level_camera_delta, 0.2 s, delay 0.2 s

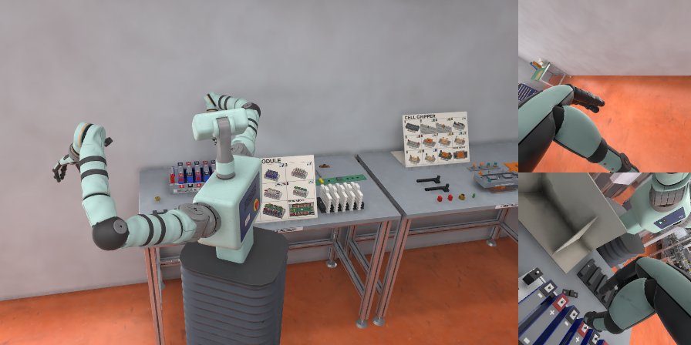R -182 1028 1971, -8 100 -2, 23 0 -97, 17, tips 13 19 104, 13 60 106, 6 36 62. L -543 760 1158, -1 100 0, 95 1 -30, 81, tips 13 10 103, 18 -89 104, 3 -90 105. Base. Camera 1287, 2 52 85, 100 -4 0

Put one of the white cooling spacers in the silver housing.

R503460497500554494501t501500500i501500500m500500500 L500500500500500500500 B500500500
